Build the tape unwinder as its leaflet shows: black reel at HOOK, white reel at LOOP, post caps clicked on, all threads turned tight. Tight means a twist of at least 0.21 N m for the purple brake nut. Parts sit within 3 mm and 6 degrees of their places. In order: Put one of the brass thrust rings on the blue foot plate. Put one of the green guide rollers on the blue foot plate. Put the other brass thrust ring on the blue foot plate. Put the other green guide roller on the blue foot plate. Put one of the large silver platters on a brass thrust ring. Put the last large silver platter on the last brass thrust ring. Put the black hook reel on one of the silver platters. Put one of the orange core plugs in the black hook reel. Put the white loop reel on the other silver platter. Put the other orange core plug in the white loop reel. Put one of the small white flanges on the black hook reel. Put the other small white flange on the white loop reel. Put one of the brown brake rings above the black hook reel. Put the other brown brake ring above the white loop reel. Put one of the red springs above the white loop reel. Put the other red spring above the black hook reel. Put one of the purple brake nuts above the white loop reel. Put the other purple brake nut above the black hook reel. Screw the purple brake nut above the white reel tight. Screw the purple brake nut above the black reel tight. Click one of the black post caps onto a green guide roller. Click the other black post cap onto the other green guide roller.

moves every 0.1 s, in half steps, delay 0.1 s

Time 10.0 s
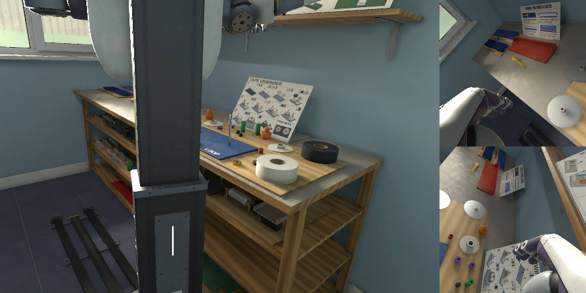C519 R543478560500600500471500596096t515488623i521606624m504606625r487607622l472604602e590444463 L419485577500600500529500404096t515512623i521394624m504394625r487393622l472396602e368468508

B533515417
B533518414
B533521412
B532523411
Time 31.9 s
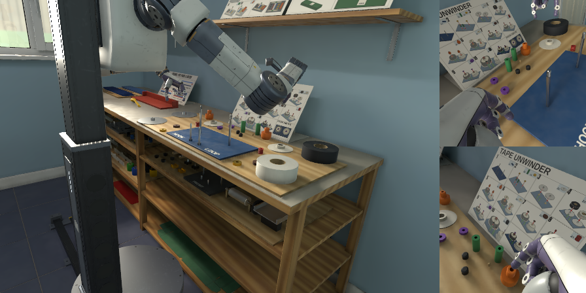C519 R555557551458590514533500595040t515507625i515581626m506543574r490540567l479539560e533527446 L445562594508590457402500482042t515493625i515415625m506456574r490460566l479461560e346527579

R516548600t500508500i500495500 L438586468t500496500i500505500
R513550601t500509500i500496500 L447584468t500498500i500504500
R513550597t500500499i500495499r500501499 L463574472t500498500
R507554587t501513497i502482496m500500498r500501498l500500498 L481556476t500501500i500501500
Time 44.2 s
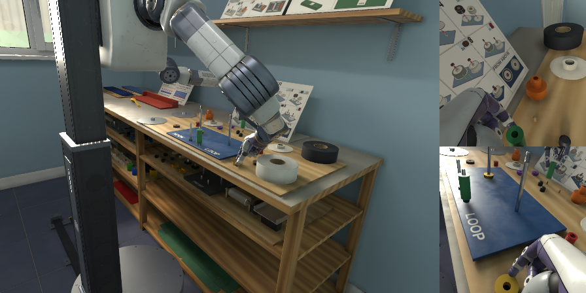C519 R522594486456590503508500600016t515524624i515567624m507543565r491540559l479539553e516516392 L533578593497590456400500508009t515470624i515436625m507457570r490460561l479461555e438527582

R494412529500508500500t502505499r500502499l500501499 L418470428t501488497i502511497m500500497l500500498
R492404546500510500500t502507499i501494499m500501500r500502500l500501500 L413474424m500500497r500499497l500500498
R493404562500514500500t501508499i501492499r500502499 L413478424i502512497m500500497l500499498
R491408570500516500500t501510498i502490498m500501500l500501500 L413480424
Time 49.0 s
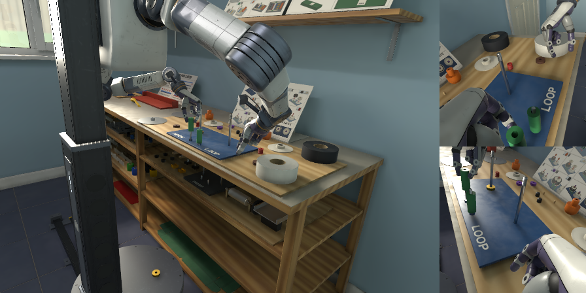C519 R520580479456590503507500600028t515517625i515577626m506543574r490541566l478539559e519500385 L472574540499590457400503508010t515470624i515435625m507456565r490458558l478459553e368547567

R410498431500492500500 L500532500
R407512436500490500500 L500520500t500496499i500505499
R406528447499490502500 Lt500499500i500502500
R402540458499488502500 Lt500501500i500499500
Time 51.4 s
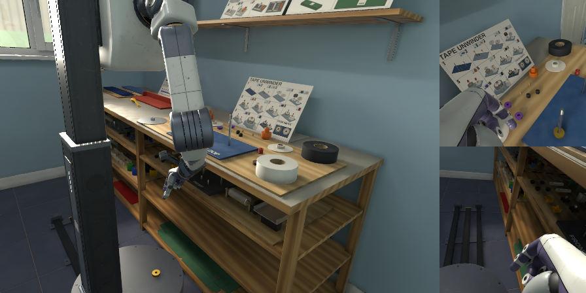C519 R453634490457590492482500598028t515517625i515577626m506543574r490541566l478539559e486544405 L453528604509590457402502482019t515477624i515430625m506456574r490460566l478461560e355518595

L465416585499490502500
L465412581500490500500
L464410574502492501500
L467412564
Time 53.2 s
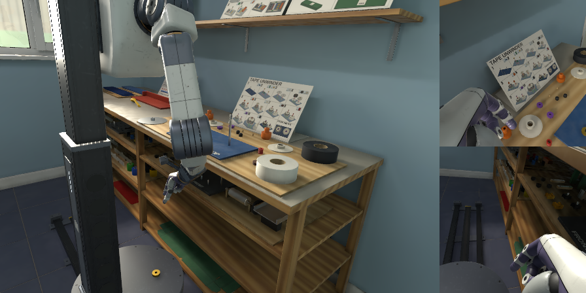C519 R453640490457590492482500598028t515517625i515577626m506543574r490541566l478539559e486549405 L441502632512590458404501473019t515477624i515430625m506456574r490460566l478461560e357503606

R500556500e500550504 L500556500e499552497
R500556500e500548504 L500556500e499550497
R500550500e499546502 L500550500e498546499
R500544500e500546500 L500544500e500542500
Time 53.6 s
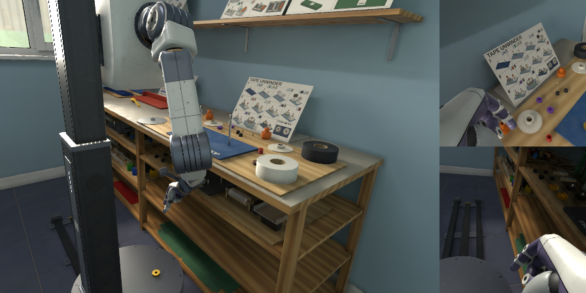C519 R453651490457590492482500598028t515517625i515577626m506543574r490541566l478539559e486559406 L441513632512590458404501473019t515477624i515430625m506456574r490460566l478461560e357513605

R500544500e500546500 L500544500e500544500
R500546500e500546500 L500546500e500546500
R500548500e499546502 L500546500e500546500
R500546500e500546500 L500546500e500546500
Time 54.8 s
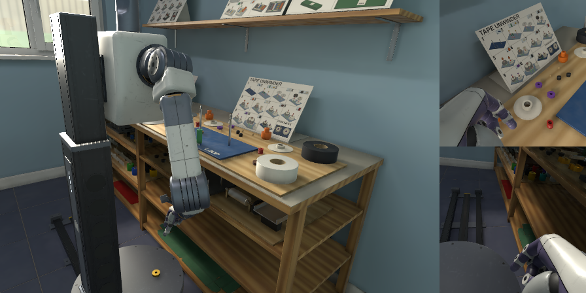C519 R453679490457590492482500598028t515517625i515577626m506543574r490541566l478539559e486588406 L441541632512590458404501473019t515477624i515430625m506456574r490460566l478461560e357542605

R500548500e500548500 L500550500e500548500
R500548500e500548500 L500548500e500548500
R500546500e500546500 L500548500e500548500
R500546500e500546500 L500544500e500546500
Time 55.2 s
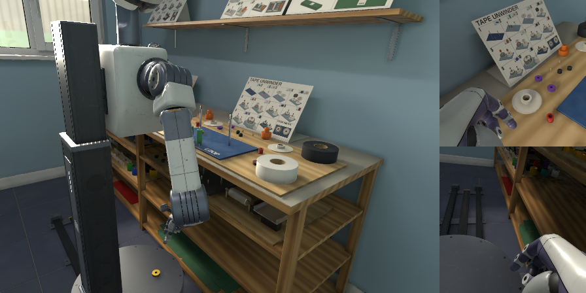C519 R453687490457590492482500598028t515517625i515577626m506543574r490541566l478539559e486595406 L441550632512590458404501473019t515477624i515430625m506456574r490460566l478461560e357550605

R500542500e500544500 L500544500e502544501
R500544500e500544500 L500544500e500544500
R500542500e500544500 L500542500e500542500
R500544500e500546500 L500544500e500544500
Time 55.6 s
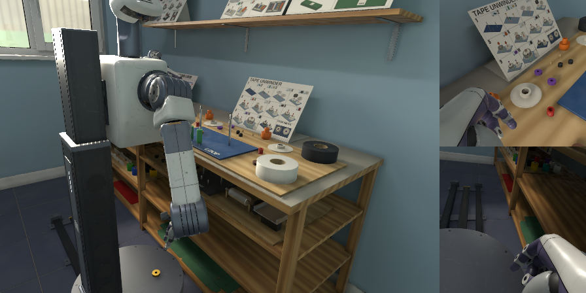C519 R453696490457590492482500598028t515517625i515577626m506543574r490541566l478539559e486604406 L441558632512590458404501473019t515477624i515430625m506456574r490460566l478461560e357558605

R500544500e500546500 L500544500e500544500
R500546500e500546500 L500546500e500546500
R500542500e499544497 L500542500e502544501
R500536500e501542494 L500534500e503540504
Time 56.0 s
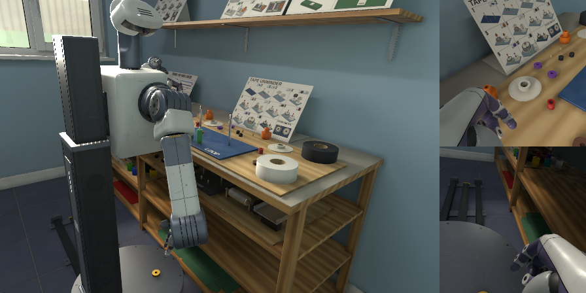C519 R453705490457590492482500598028t515517625i515577626m506543574r490541566l478539559e486613406 L441567632512590458404501473019t515477624i515430625m506456574r490460566l478461560e357567605

R500524500e501532494 L500524500e503530504
R500516500e502520496 L500516500e502518501
Re500506500
hold
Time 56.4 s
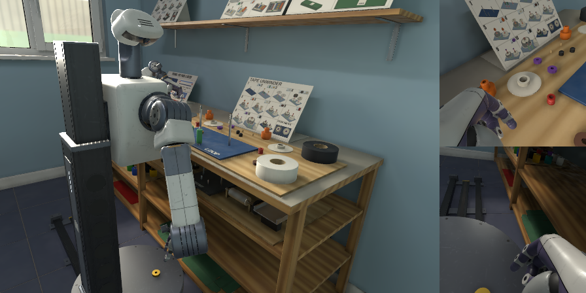C519 R453709490457590492482500598028t515517625i515577626m506543574r490541566l478539559e486619405 L441572632512590458404501473019t515477624i515430625m506456574r490460566l478461560e357574606

hold
hold
R500504500
R496514500
R489528499
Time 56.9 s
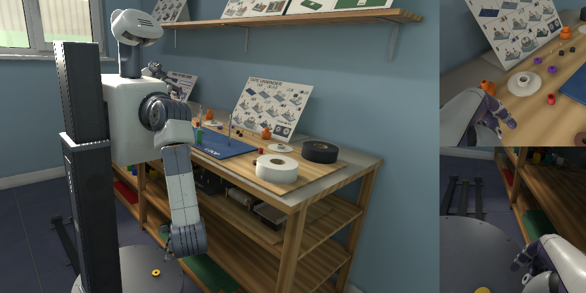C519 R453709490457590492482500598028t515517625i515577626m506543574r490541566l478539559e486619405 L441572632512590458404501473019t515477624i515430625m506456574r490460566l478461560e357574606

R479550498
R471564499
R474560498
R482542500
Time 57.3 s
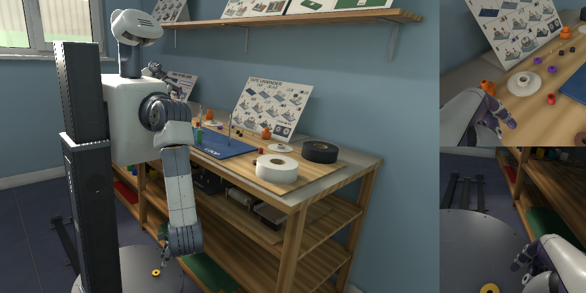C519 R448721490457590492482500598028t515517625i515577626m506543574r490541566l478539559e482624411 L441572632512590458404501473019t515477624i515430625m506456574r490460566l478461560e357574606

R491522500
R496508500
hold
hold
R495510497
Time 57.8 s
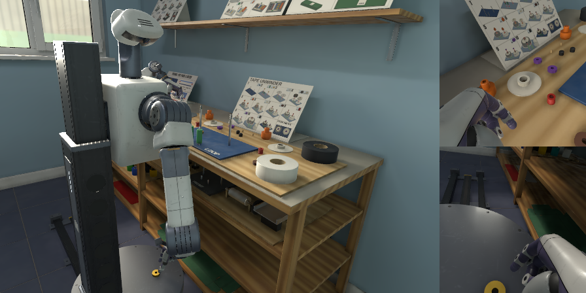C519 R447723490457590492482500598028t515517625i515577626m506543574r490541566l478539559e481625412 L441572632512590458404501473019t515477624i515430625m506456574r490460566l478461560e357574606

R490522497
R486530497
R486530497
R486526497
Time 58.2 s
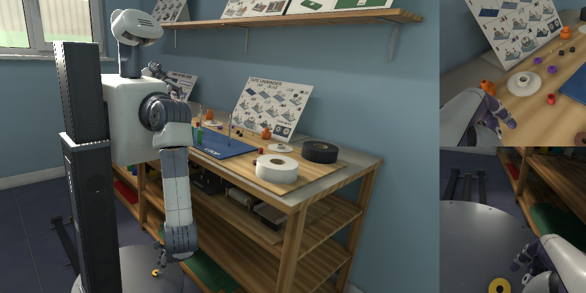C519 R445728489457590492482500598028t515517625i515577626m506543574r490541566l478539559e479626414 L441572632512590458404501473019t515477624i515430625m506456574r490460566l478461560e357574606

R488522496
R494514499
hold
hold
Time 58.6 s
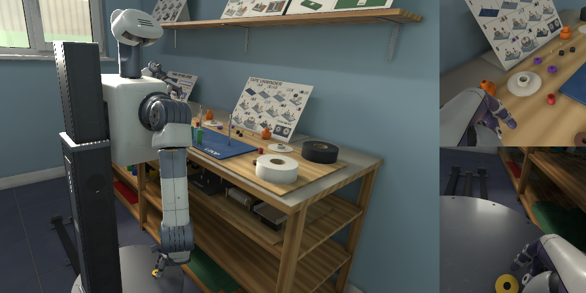C519 R443731489457590492482500598028t515517625i515577626m506543574r490541566l478539559e476627417 L441572632512590458404501473019t515477624i515430625m506456574r490460566l478461560e357574606

hold
Rt500507500i500488500
hold
Rt500507500i500492500
Rt500505500i500497500
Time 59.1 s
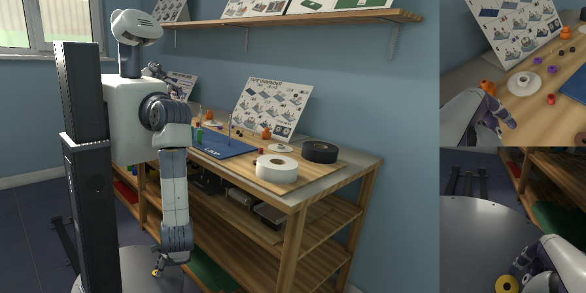C519 R443731489457590492482500598018t515523625i515568626m506543574r490541566l478539559e476627417 L441572632512590458404501473019t515477624i515430625m506456574r490460566l478461560e357574606

Rt500505500i500498499
Rt500502499i500494498
Rt501506498i501490497m500500497r500500498l500501498
Rt501504499i501493499r500500497l501500497
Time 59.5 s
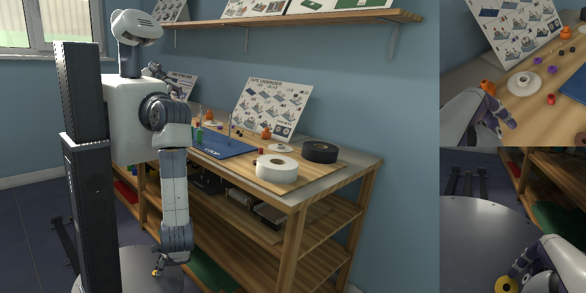C519 R443731489457590492482500598013t515526624i515565625m506543574r490541566l478539559e476627417 L441572632512590458404501473019t515477624i515430625m506456574r490460566l478461560e357574606

Rt500504499i501494499m500500497l501500497
Rt500504499i501495499m500500497r500500497l501501498
Rt500505499i501494499m500500497r500500497l500500498
Rm500500497l500500498
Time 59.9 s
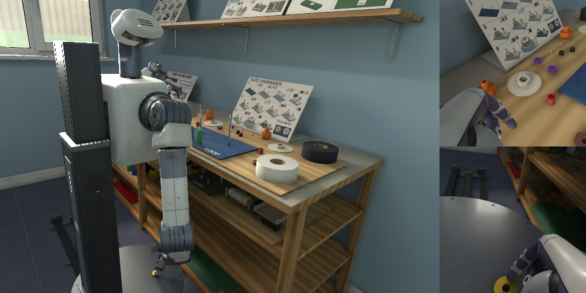C519 R443731489457590492482500598007t516530623i516561625m506543569r490541561l479540555e476627417 L441572632512590458404501473019t515477624i515430625m506456574r490460566l478461560e357574606

R499500497t499502500i500495499m500500497r500500497l500500498
R499498497t499500500i500498499m500500497l500501498
R499490497t499498500i500499499m500501498r500501499
R498480499t500498500i500501500m500501500l500501500
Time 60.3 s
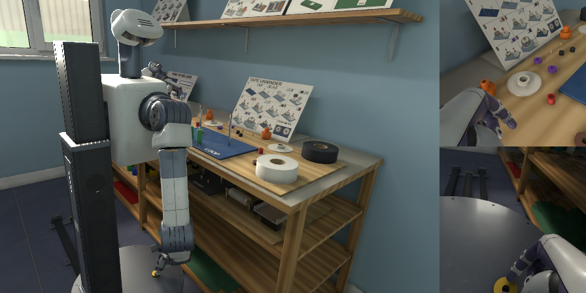C519 R443730489457590492482500598007t515529624i516559624m506544566r490541559l479540553e477627416 L441572632512590458404501473019t515477624i515430625m506456574r490460566l478461560e357574606

R500472500t499500500i500503500m500500502r499501502l500500502
R500474500t500500501i499506501m500500505r500499505l500499504
R500480500r500499504
R500490500m500500503
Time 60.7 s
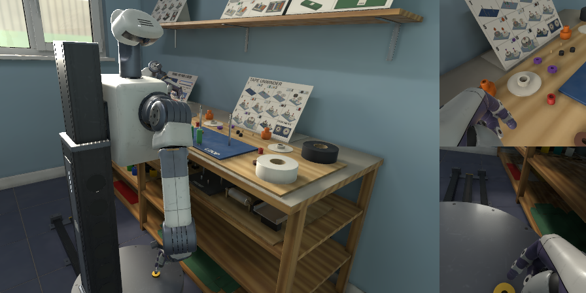C519 R443726489457590492482500598010t515529624i516564625m506544569r490540562l478540556e478626414 L441572632512590458404501473019t515477624i515430625m506456574r490460566l478461560e357574606

Rm500500502r500500502l500500502
Rm500500502r500500502
Rm500500502r500500502l500500502
Rm500500502r500500502
Rt499495501i499506502
Rt499483502i499515502
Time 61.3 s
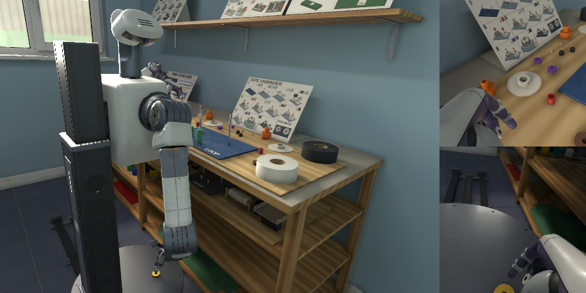C519 R443725489457590492482500598013t515528625i515567626m507543573r490540566l478540559e479625413 L441572632512590458404501473019t515477624i515430625m506456574r490460566l478461560e357574606

Rt500472501i499529500
Rt501469499i500526499m500500501
Ri501520497
Rt500486497i501512497
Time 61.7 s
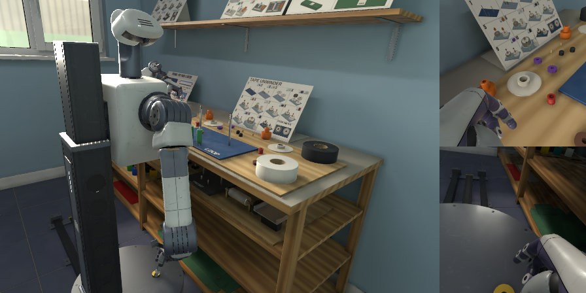C519 R443725489457590492482500598062t515494625i515598626m507544574r490540566l478540559e479625413 L441572632512590458404501473019t515477624i515430625m506456574r490460566l478461560e357574606

hold
hold
hold
R500500500501498498500t500505501i500491501
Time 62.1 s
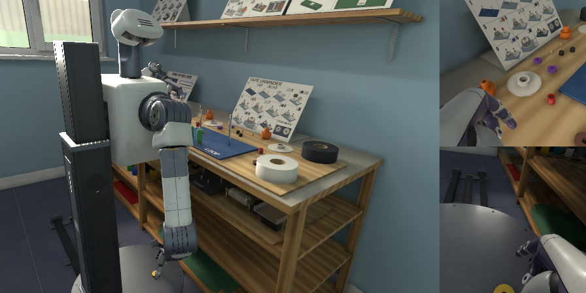C519 R443725489457590492482500598072t515488623i515605624m507544574r490540566l478540559e479625413 L441572632512590458404501473019t515477624i515430625m506456574r490460566l478461560e357574606

R500500500502494496500t500515501i500484500
R498498499501490494500t500515499i500485496
R498498499503486490500t500512495i500486487
R496498500506480485500t500510489i501488484
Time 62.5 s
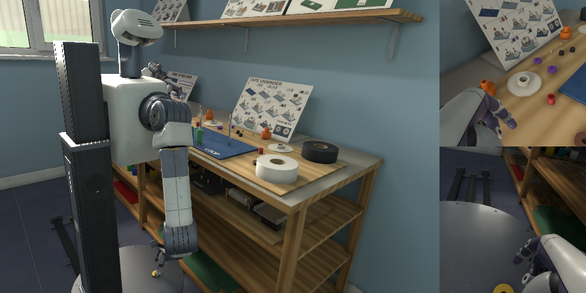C519 R443725489460591491477500597047t515503623i515587622m507544574r490540566l478540559e479625413 L441572632512590458404501473019t515477624i515430625m506456574r490460566l478461560e357574606

R496498500506474480500t501511485i500495492
R496496500507470479500t500505491i501497495
R496496498509468478500t500504494i500501499
R495496497511466479500t500505500i501495498m500500499r500500499l501500500
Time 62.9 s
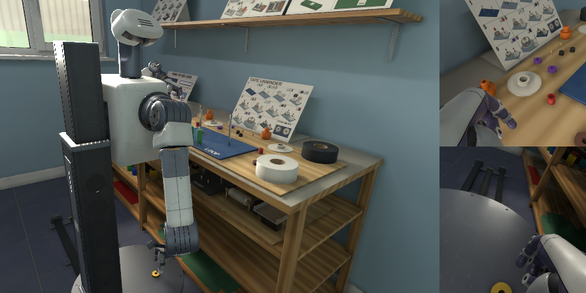C519 R443725489474596489460500592032t516514610i516578609m507544574r490540566l478540559e480625413 L441572632512590458404501473019t515477624i515430625m506456574r490460566l478461560e357574606

R493498496511466479500t500503497i500499499m499500500r499500500
R495498497512470481500t500505499i500495499m500500499r500500499
R496498495513472484500t500499498i500501500m500500501r500500501
R499498497511476488500i500502500r501500500
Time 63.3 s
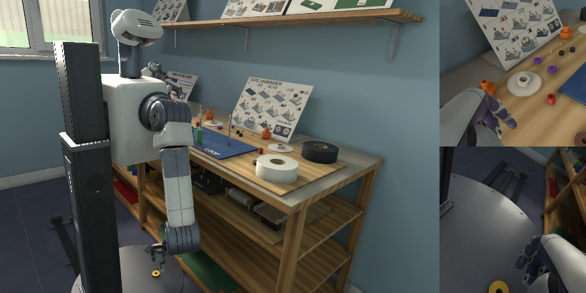C519 R442724488490599493441500581025t516519607i516574608m506544574r490540566l479540559e480625413 L441572632512590458404501473019t515477624i515430625m506456574r490460566l478461560e357574606

R499498497508480488500r500500501
R498498499507484490500r499500500
R497500496506488492500
R498500499505492496500
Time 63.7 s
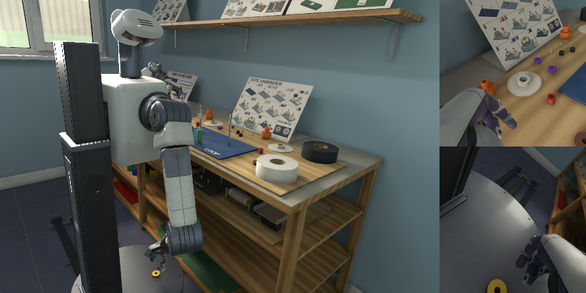C519 R442724488498600498431500572029t516517607i516577608m506544575r490540566l479540559e482625413 L441572632512590458404501473019t515477624i515430625m506456574r490460566l478461560e357574606

R500500500504494497500
Rr501500500
hold
hold
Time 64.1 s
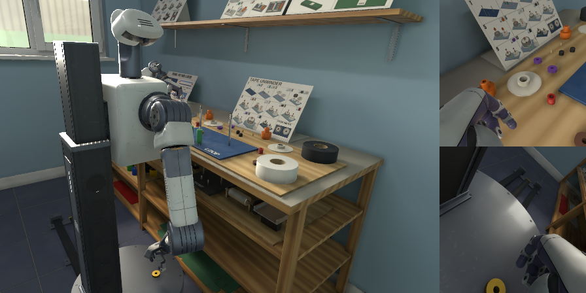C519 R443724488500600500428500570029t516517607i516577608m506544575r490540566l479540559e483625413 L441572632512590458404501473019t515477624i515430625m506456574r490460566l478461560e357574606

R500516500
R500532500
R500544500501500503500
R500546500
R500542500
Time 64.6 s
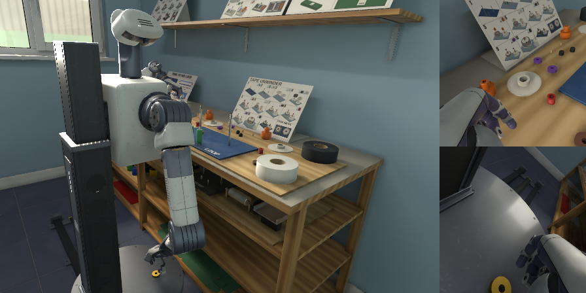C519 R442730488499600501428499570029t516517607i516577608m506544575r490540566l479540559e484627419 L441572632512590458404501473019t515477624i515430625m506456574r490460566l478461560e357574606

R498532499
R501520498
hold
R502502501
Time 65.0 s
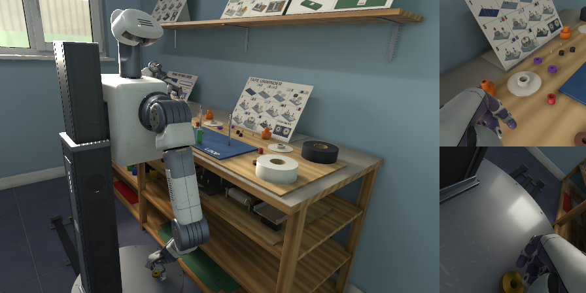C519 R442736488499600501428499570029t516517607i516577608m506544575r490540566l479540559e485628423 L441572632512590458404501473019t515477624i515430625m506456574r490460566l478461560e357574606

hold
Rt501505500i501495500
hold
Ri500495500
Rt500503500i500495500
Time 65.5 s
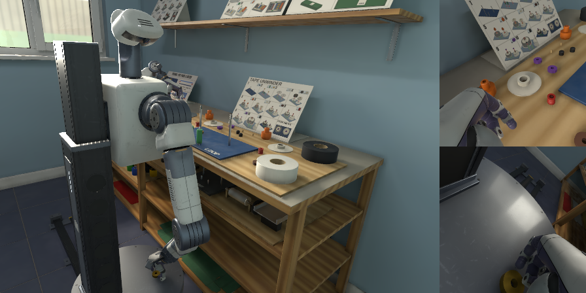C519 R443736488499600501428499570023t517520607i517573608m506544575r490540566l479540559e485628423 L441572632512590458404501473019t515477624i515430625m506456574r490460566l478461560e357574606

Ri500495500
Ri501495500
Rt500503500i500498500
Rt501504500i500501500
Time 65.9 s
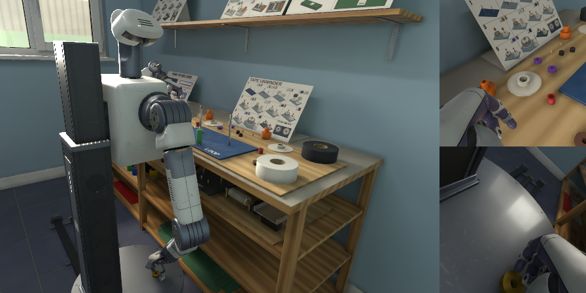C519 R442736488499600501428499570018t517523607i517568608m506544575r490540566l479540559e485628423 L441572632512590458404501473019t515477624i515430625m506456574r490460566l478461560e357574606

Rt500501499i500498499m500500499r500500499
Rt500502498i501495498m500500497r500500497l500500498
Ri501494498
Rt500504499i501494498m500500497r500500497l501500497
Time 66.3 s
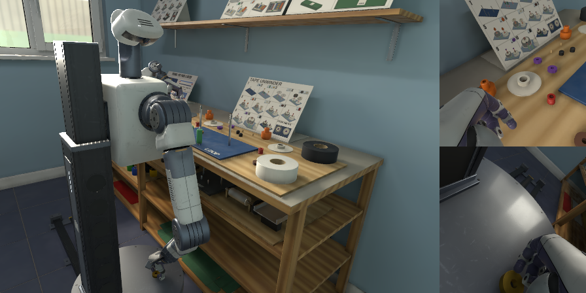C519 R442736488499600501428499570016t517524606i517568608m506544573r491540564l479540558e485628423 L441572632512590458404501473019t515477624i515430625m506456574r490460566l478461560e357574606

Rm500500497r500500497
Rm500500497l501500498
Rm500500497r499500497l500500498
hold
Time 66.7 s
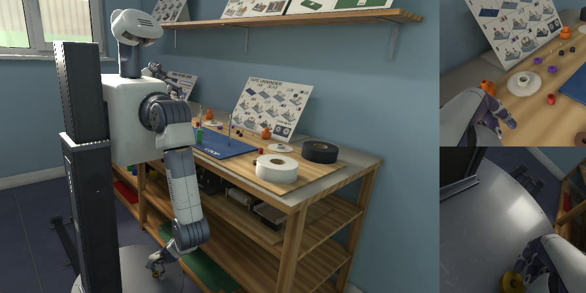C519 R443736488499600501428499570016t517525606i517568608m506544569r491540562l479540556e485628423 L441572632512590458404501473019t515477624i515430625m506456574r490460566l478461560e357574606

R500500500m500500497r500500497l500500498
R500496500
R500492500m500500497r500501498l500501498
R500488500
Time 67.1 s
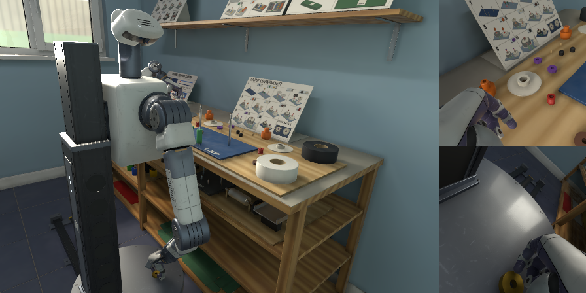C519 R443735488499600501428499570016t517525607i517567608m506544565r490540558l479540553e485628422 L441572632512590458404501473019t515477624i515430625m506456574r490460566l478461560e357574606

R500484500m500501498
R499482502m500501498r500501499l500501499
R500480500
R500480500
